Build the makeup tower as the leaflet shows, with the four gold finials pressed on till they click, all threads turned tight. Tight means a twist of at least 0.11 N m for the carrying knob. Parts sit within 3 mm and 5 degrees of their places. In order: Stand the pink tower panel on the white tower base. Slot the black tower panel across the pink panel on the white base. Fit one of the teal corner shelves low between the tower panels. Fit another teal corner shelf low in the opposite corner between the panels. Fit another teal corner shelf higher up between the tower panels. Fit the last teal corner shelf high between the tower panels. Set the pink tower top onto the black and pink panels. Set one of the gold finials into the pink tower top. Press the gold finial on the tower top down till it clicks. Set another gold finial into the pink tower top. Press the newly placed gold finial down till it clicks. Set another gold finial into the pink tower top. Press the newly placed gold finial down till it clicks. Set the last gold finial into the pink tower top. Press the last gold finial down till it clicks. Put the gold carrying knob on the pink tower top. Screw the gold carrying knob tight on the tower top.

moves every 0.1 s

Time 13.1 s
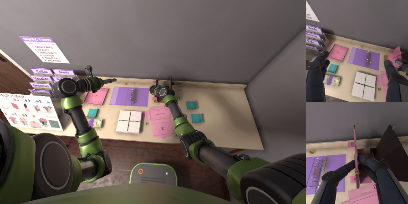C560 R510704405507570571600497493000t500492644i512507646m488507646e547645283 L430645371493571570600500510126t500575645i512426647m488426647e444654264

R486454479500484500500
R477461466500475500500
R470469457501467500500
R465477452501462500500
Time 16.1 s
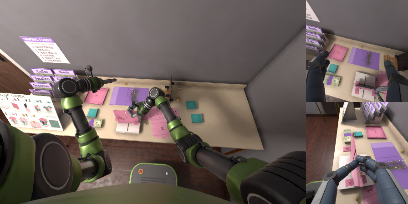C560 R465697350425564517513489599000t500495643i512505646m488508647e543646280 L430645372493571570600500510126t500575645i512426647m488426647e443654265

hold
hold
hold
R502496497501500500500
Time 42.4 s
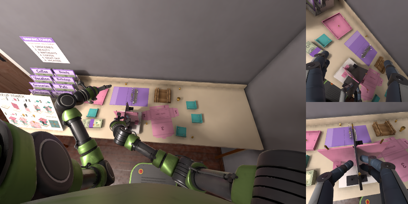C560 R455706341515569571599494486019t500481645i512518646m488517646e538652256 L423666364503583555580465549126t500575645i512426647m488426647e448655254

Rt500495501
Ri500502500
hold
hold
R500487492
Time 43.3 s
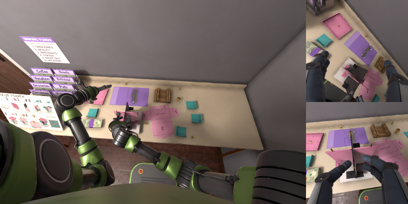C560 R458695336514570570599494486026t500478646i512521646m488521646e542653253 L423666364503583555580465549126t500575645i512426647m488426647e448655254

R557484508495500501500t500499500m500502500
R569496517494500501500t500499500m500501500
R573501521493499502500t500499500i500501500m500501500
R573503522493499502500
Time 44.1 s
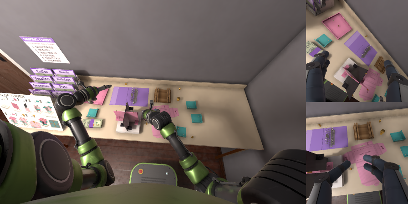C560 R504695349510581558599496489030t500476646i512523647m488523646e560655242 L423665364503583555580465549126t500575645i512426647m488426647e447655254

R574504521493499502500t500499500i500501500m500501500
R574505521494500502500m500501500
R574507520494500501500t500499500i500501500m500501500
R574510517493499501500
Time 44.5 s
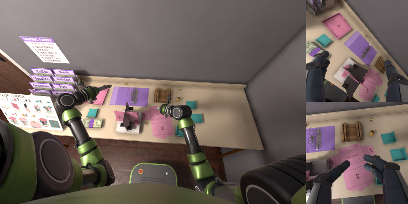C560 R528697356507585551599498490032t500475646i512524647m488524647e559655240 L423666364503583555580465549126t500575645i512426647m488426647e447655254

R574513514493499501500
R573517510492499501500
R573521507493500501500t500499500i500501500m500501500
R571526503492500501500
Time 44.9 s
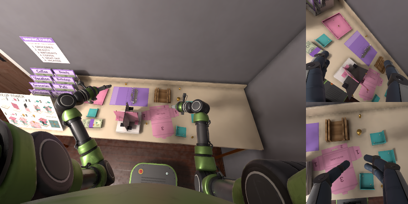C560 R552703359505590544600499492033t500474646i512525647m488525647e559655246 L423665364503583555580465549126t500575645i512426647m488426647e447655254

R569530498493499501500
R565536492492499501500
R560542487492499501500
R552548483493499501500
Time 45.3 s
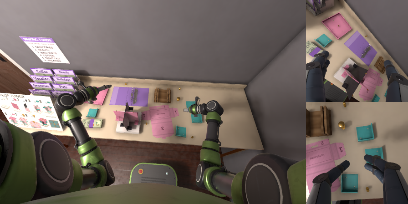C560 R574715357502593536600500493034t500474646i512525647m488525647e561654253 L423665364503583555580465549126t500575645i512426647m488426647e447655254

R543552481494499501500
R529551485496500500500
R516545491
R506530496
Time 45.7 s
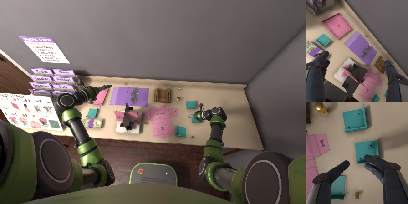C560 R583732353501595532600501494034t500474646i512525647m488525647e565653258 L423665364503583555580465549126t500575645i512426647m488426647e447655254

hold
hold
hold
hold
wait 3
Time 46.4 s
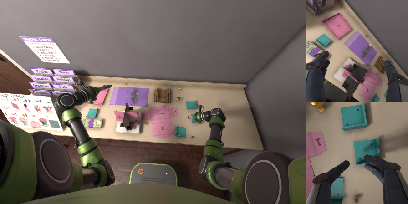C560 R583734352502595532600500493034t500474646i512525647m488525647e565653259 L423665364503583555580465549126t500575645i512426647m488426647e447655254

hold
R499500500
R498500500
hold
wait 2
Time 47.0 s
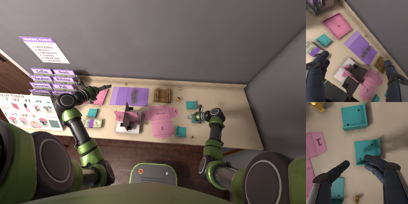C560 R583734353502595532600500493034t500474646i512525647m488525647e565653259 L423665364503583555580465549126t500575645i512426647m488426647e447655254

R513494496502500500500
R527488494505499500500
R543484491509499500500
R549486490511499499500
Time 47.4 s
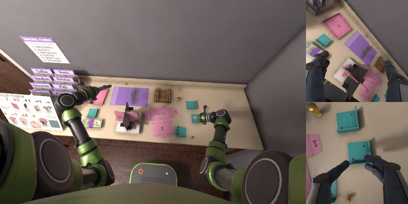C560 R592731351502593538600501494034t500474646i512525647m488525647e566653258 L423665364503583555580465549126t500575645i512426647m488426647e447655254

R540501492509500499500
R525517494
R511520497
R504513499
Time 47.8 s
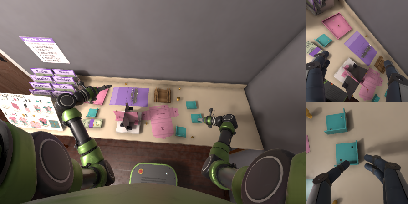C560 R600735350502590543600500494034t500474646i512525647m488525647e569653259 L423665364503583555580465549126t500575645i512426647m488426647e447655254

hold
hold
hold
hold
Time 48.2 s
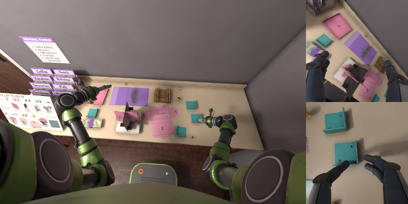C560 R600735350502590543600500494034t500474646i512525647m488525647e570653259 L423665364503583555580465549126t500575645i512426647m488426647e447655254

hold
hold
R500511505t500502500i500499500m500499500
R500521510501500500500t500507498i500495499m500496499
R500528513t500506500i500495500m500495500
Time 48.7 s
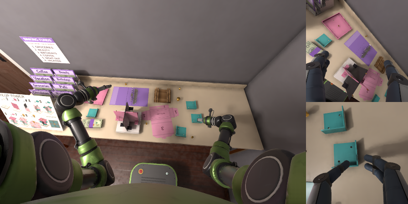C560 R600738351502590543600500494031t500476646i512524647m488524646e571652262 L423665364503583555580465549126t500575645i512426647m488426647e447655254

R501526511t500504500i500495500m500495500
R501518507t500501500i500499500m500499500
Rt500507498i500494499m500495499
Rt500501500i500499500m500499500
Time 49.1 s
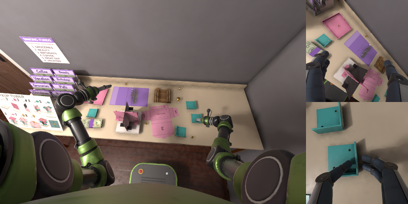C560 R601745354502590544600500494022t500481645i512520646m488520646e575650268 L423665364503583555580465549126t500575645i512426647m488426647e447655254

Rt500503500i500497500m500498501
Rt500503501i500496501m500497501
Rm500496501
Rt500504500i500495500m500496500
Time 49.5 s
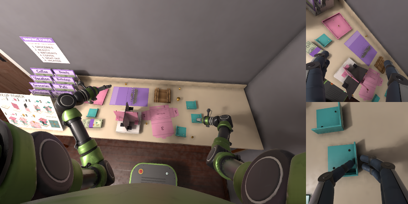C560 R601745355503590544600500494015t500485645i512515647m488518647e575650268 L423665364503583555580465549126t500575645i512426647m488426647e447655254

Rt500505500i500494500m500495500
R498501499i500494500m500495500
Rt500504500i500494500m500495500
Rt500505500i500494500m500495500
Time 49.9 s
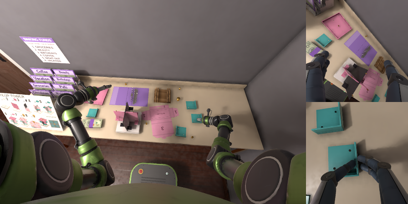C560 R601745355503590544600500494005t500489645i512509647m488514647e575650268 L423665364503583555580465549126t500575645i512426647m488426647e447655254

Ri500497499m500495500
Rt500499500i500499499m500495500
Rm500495500
Rm500495500
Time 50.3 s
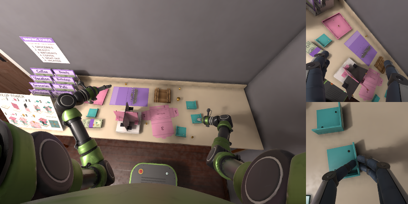C560 R601745355503590544600500494003t500490646i512509647m488511647e575650268 L423665364503583555580465549126t500575645i512426647m488426647e447655254

Rm500494500
Rm500497500
Rt500507497i500496498m500496498
Rt500512494i500491496m500493496
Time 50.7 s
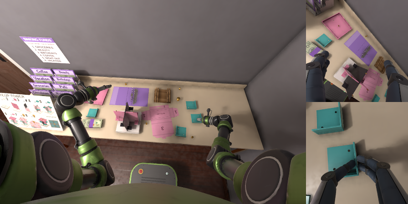C560 R601745355503590544600500494002t500489646i512508646m488508647e575650268 L423665364503583555580465549126t500575645i512426647m488426647e447655254

Rt500516493i500488495m500490495
Rt500514493m500489495
Rt500513494
hold
hold
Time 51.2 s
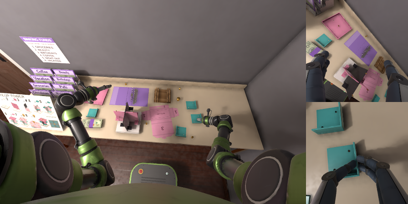C560 R601745355503590544600500494000t500492644i512507646m488508646e575650268 L423665364503583555580465549126t500575645i512426647m488426647e447655254

R498486498
R495471497500500500500
R481458495501501497500t500510495i500491496m500491496
R463455490501502494500t500508497i500492497m500493498
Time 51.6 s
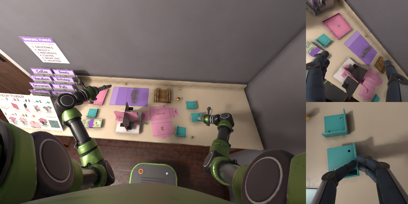C560 R597737354504590544600498494000t500491644i512507646m488508646e571652263 L422665364503583555580465549126t500575645i512426647m488426647e447655254

R445457486501503492500t500510496i500491496m500492497
R435460484502504491500t500511495i500490496m500491496
R429466483502503491500t500513494i500489495m500489495
R427472482502503493500
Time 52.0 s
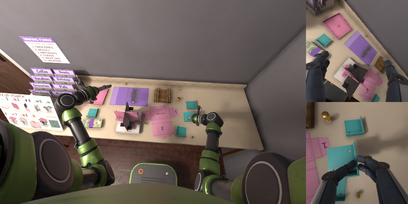C560 R577724349516588544599488490000t500491645i512507646m488508646e559655245 L423665364503583555580465549126t500575645i512426647m488426647e447655254

R426480482501502495500
R425486481
R424491481500500499500
R423495481
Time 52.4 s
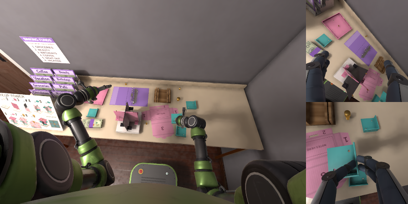C560 R552719344520587544598484488000t500491645i512507646m488508646e558654232 L423665364503583555580465549126t500575645i512426647m488426647e447655254

R423497481499499502500
R423499482
R424499482499499503500
R424500482499499503500
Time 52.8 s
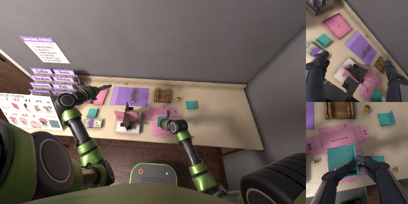C560 R527719338518588544598485489000t500491645i512507646m488508646e563654231 L423665364503583555580465549126t500575645i512426647m488426647e447655254

R424500481499500504500
R423499481500500506500
R423499481500501507500
R424500482500501508500
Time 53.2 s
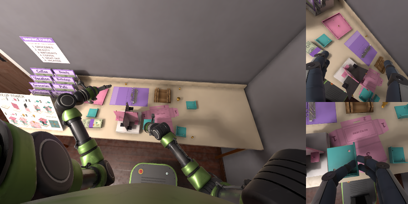C560 R501719332514589543599490488000t500491645i512507646m488508646e563654237 L423665364503583555580465549126t500575645i512426647m488426647e447655254

R427502486500502509500
R432505491500502509500
R446509501
R462512510
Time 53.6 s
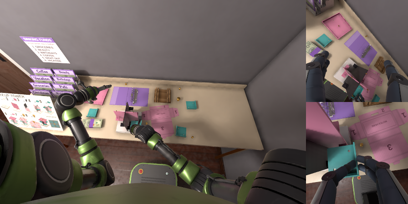C560 R480721330508590543599498486000t500491645i512507646m488508646e557655246 L423666364503583555580465549126t500575645i512426647m488426647e447655254

R480510511
R492506507
Rt500511495i500490495m500492496
Rt500508496i500492496m500493497
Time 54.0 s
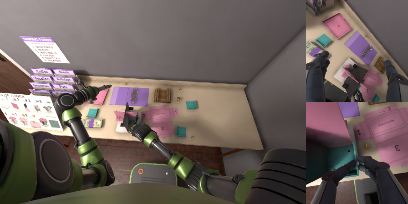C560 R476723333507590543599499486000t500491645i512507646m488508646e552654249 L423666364503583555580465549126t500575645i512426647m488426647e448655254

hold
R501499499500500501500
hold
hold
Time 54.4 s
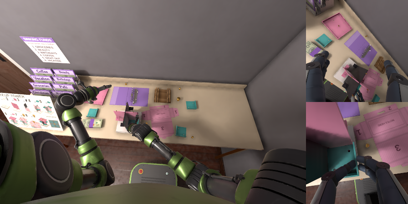C560 R476723333507590543599499486000t500491645i512506646m488508646e553654250 L423666364503583555580465549126t500575645i512426647m488426647e447655254

hold
R500500500
R499502501501500501500
R498503502
R498504503501500501500
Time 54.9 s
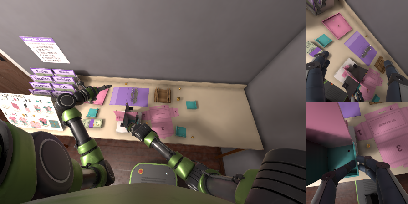C560 R476724334506590544599500486000t500491645i512506646m488508646e552654250 L423666364503583555580465549126t500575645i512426647m488426647e447655254

R499504503
R500505502501500501500
R500506501
R501506499
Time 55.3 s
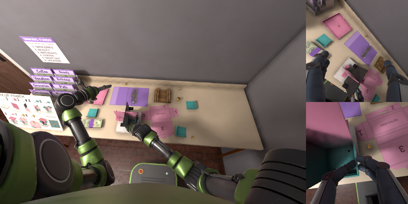C560 R475726335505590544599501486000t500491645i512506646m488508646e551654251 L423666364503583555580465549126t500575645i512426647m488426647e447655254

R501506499
R500506499
R500506499
R500507499
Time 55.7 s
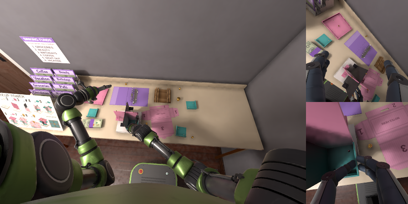C560 R475728335505590544599501486000t500491645i512506646m488508646e551654251 L423666364503583555580465549126t500575645i512426647m488426647e447655254

R501505499
hold
hold
hold
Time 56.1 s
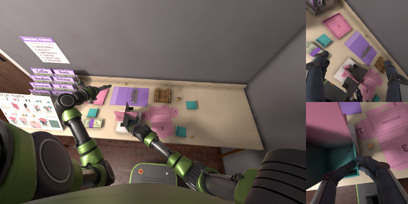C560 R475729335505589544599501486000t500491644i512506646m488508646e551654251 L423666364503583555580465549126t500575645i512426647m488426647e447655254

R501496499
R501492499
R500489499
R500488499
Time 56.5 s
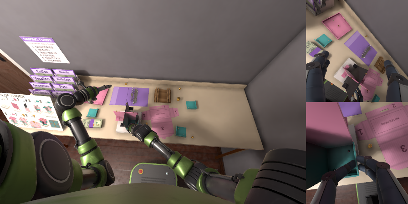C560 R475727335505589544599501486000t500491644i512506646m488508646e551654251 L423666364503583555580465549126t500575645i512426647m488426647e447655254

R500491499
hold
hold
R501499499
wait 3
R501499499
hold
R502499499
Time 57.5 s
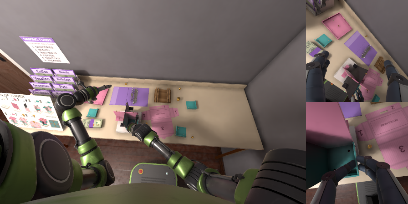C560 R475725335505589544599501486000t500491644i512506646m488508646e551654251 L423666364503583555580465549126t500575645i512426647m488426647e447655254

hold
hold
hold
hold
R501501498499500500500
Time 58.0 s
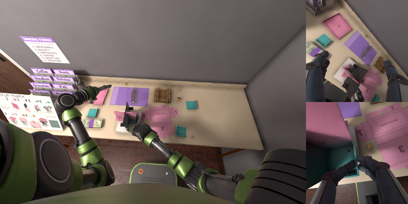C560 R475725335505590544599501486000t500491644i512506646m488508646e552654250 L423666364503583555580465549126t500575645i512426647m488426647e447655254

R501503498
R500505498
R500505499
R500505499500500501500
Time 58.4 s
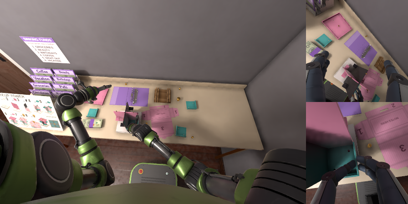C560 R475727334505590543599501486000t500491644i512506646m488508646e551654251 L423666364503583555580465549126t500575645i512426647m488426647e447655254

R501505499
R501506499
R501505499
R501503499
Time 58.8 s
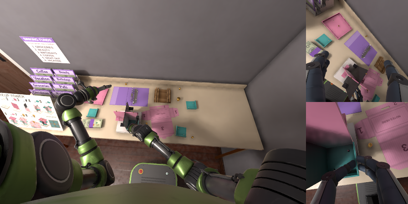C560 R475729334505590543599502486000t500491644i512506646m488508646e551654251 L423666364503583555580465549126t500575645i512426647m488426647e447655254

hold
hold
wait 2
R501499499
R501498499t500506498i500494498m500495498
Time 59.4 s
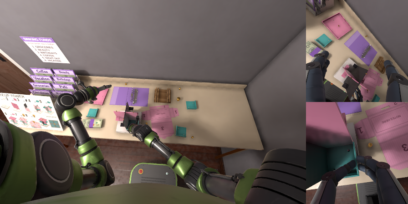C560 R475729334505590543599502486000t500491644i512506646m488508646e551654251 L423666364503583555580465549126t500575645i512426647m488426647e447655254

R501497499t500502499i500498499m500498499
R501496499t500499500i500501500m500501500
Rt500498500i500502500m500502500
Rt500497500i500503500m500503500
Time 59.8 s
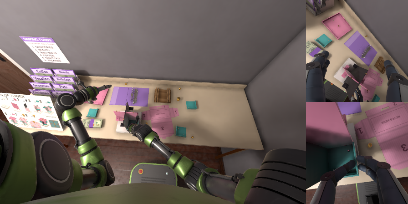C560 R476728334505590543599502486003t500488645i512508646m488510646e551654251 L423666364503583555580465549126t500575645i512426647m488426647e447655254

Rt500496500i500505500m500504500
Rt500492500i500510500m500508500
Rm500508500
hold
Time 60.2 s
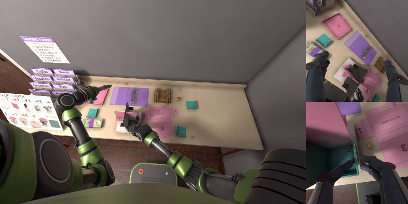C560 R476728334505590543599502486019t500481645i512517646m488517646e551654251 L423666364503583555580465549126t500575645i512426647m488426647e447655254

Ri500503501
Ri500502501
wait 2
R500487493 L499503499502503507500t500496501i500503501m500503501
R502475485 L496508499503506515500t500485505i500512504m500512504
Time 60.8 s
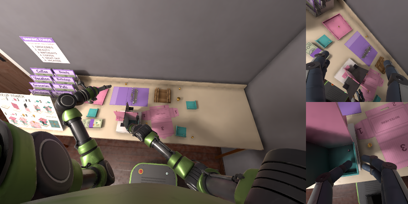C560 R475727333504590543599502486022t500480645i512519647m488519646e552654251 L422666364501583556582467547126t500573646i512427647m488427647e448655254

R508467475 L494514499505509525500t500495500i500505500m500505500
R517465470t500498501i500502500m500502501 L492518498506512531500t500495499i500506499m500506499
R530466483500500499500 L491521498506514535500t500499500i500499500m500499500
R542467501500500498500t500497500i500503500m500503500 L490521498505516537500t500484502i500511502m500511502
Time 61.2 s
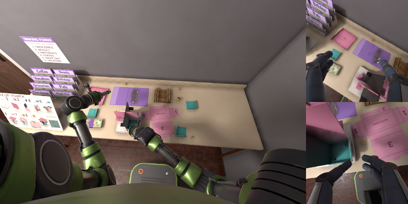C560 R481715326505590543599501486025t500479646i512520647m488520647e559655244 L419672365481576562594495534115t500565647i512433648m488433648e450655250

R550469522501500497500 L489523499504518537500t500497499i500505499m500505499
R553472534501500497500t500497500i500503500m500503500 L488523500503519537500t500495497i500507498m500507498
R554473541502499497500 L487523500502520536500t500497497i500505498m500505498
R554474542502498498500t500497500i500503500m500503500 L487523499501521536500t500497500i500502500m500502500
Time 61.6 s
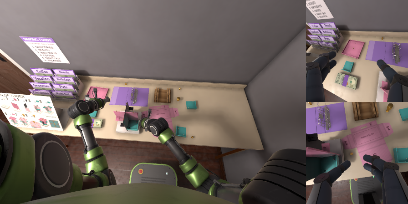C560 R499706337507589544599499487030t500476646i512523647m488523647e562655239 L414680365467562571593535514096t500556646i512443647m488443647e451655246

R555474542503498498500 L488522498500522535500t500480500i500516501m500516501
R556473540504497499500t500497500i500503500m500503500 L488522498499523535500t500494500i500505500m500505500
R558472535506497499500 L488522498497523534500t500493499i500509499m500509499
R561470528508496499500t500498500i500502500m500502500 L487522499496524533500t500497499
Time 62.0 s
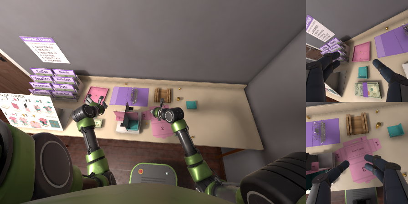C560 R517697350506587549600499491036t500473646i512526647m488526647e560655240 L410687365464549579573568491077t500547646i512453647m488453647e452654244

R563469519510496499500 L487521499495524533500i500508499m500508499
R565468511511495500500t500499500i500501500m500502500 L486521499494525532500t500495500i500507500m500507500
R566467504512496500500m500501500 L486521499492526531500t500495500i500505500m500505500
R566467500512496500500t500499500i500501500m500501500 L486521499491527530500t500495500i500508500m500508500
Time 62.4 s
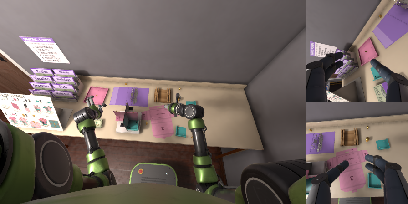C560 R539686355502581559600500496038t500472646i512527647m488527647e559654236 L405694365472543586537587469064t500541646i512460647m488460647e452654245

R563469498512496499500 L486520499490527530500t500495500i500505500m500505500
R558472497511496499500 L486520500490527529500t500495500i500508500m500508500
R548476498509497499500 L486520500488528528500t500495500i500505500m500505500
R537481498507498500500 L486520500487528527500t500495500i500505500m500505500
